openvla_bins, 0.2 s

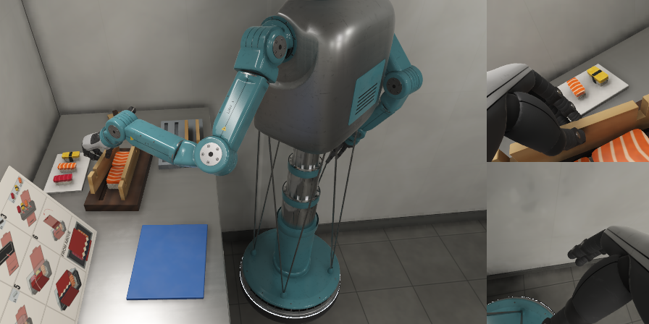R 375 -17 1700, -50 74 44, 46 -21 87, 96, tips 15 -12 123, 21 106 124, 4 106 125. L -439 -22 1253, -5 47 88, 100 3 4, 8, tips 14 -35 124, 21 -56 126, 4 -58 125. Base. Camera 1794, 1 -77 -64

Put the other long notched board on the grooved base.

128 128 128 128 128 128 255 128 128 128 128 128 128 128 128 128 128 128 128 128 125 126 0 128 128 128 128 128 128 128 128 128 128 128 128
